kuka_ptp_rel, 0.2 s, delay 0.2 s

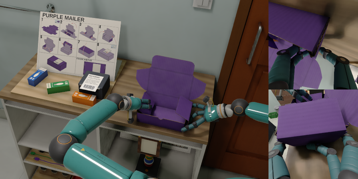R joints 107 56 -76 93 107 -27 70, 612 57 30, 24 81 -53, 94 -33 -7, 102, tips 0 -84 140, 12 79 144, -12 -11 130. L joints 89 89 -60 101 101 -30 -73, 663 253 55, 61 -52 -60, 35 86 -38, 29, tips 0 25 146, 12 -25 147, -12 -17 147. Torso joints 303. Base. Camera -350 329 995, 76 -2 -64, 0 -100 4

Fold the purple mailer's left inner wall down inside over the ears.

R: PTP_REL {A1 0.00, A2 -0.18, A3 0.06, A4 -0.26, A5 0.08, A6 -0.09, A7 -0.12}
R: GRIP(103.7)
R: SET_middle({middle_x 0.0, middle_y 2.1, middle_z 1.5})
L: GRIP(27.5)
